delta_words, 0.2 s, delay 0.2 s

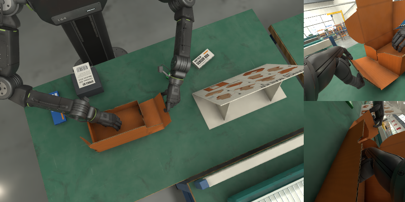R -181 1111 240, 5 96 -27, 100 -3 9, 41, tips 13 13 104, 18 68 105, 3 65 105, -10 66 102, -23 67 92. L 54 1056 318, -42 86 -30, -14 27 95, 32, tips 17 -8 91, 13 -69 92, 5 -37 62, -8 -34 55, -18 -33 50. Base. Camera 1927, 0 95 30, 100 0 0

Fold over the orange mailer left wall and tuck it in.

R left 3 down 18 near 1 tipleft 1 close 15t511512498i500488499m500500500r500500500l500500500 L left 11 down 2 near 11 tipaway 5 ccw 10 tipleft 1 open 10t499508505i499492507m500500500r500500500l500501500 B500500500
